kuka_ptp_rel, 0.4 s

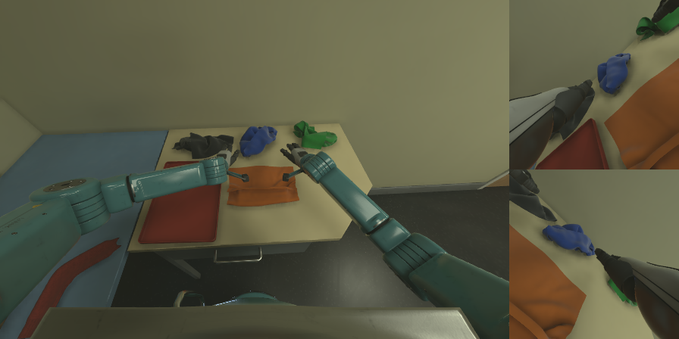R joints 32 19 -38 85 4 -56 38, 577 -152 861, 18 1 -98, 98 6 18, 28, tips 58 103 74, 27 142 98, 4 150 105. L joints 59 24 -86 84 10 -63 83, 566 103 861, 17 1 -98, -98 -5 -17, 30, tips 55 -104 74, 27 -144 97, 4 -153 102. Torso joints 379. Base. Head 0 52. Camera 121 0 1429, 62 0 -78, 0 -100 0

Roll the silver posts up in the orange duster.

R: PTP_REL {A1 -3.44, A2 0.58, A3 -0.24, A4 3.63, A5 -3.30, A6 0.99, A7 1.69}
R: GRIP(29.4)
R: SET_thumb({thumb_x -1.5, thumb_y 0.1, thumb_z 0.5})
L: PTP_REL {A1 -1.65, A2 0.60, A3 -1.11, A4 3.23, A5 -4.18, A6 -0.95, A7 2.41}
L: GRIP(29.4)
